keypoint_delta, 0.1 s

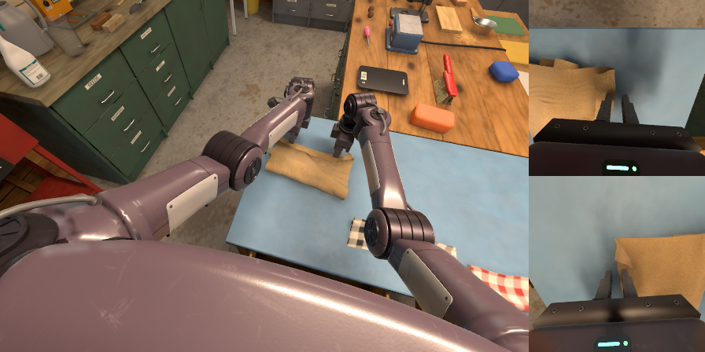R 260 615 469, -1 100 0, -35 0 -94, 17. L 106 616 536, -1 100 0, 35 0 94, 17. Base. Camera 1518, 0 86 51, 100 0 0

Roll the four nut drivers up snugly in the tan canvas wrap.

R500500500500500500500500500 L500500500501500500501500500 B500500500
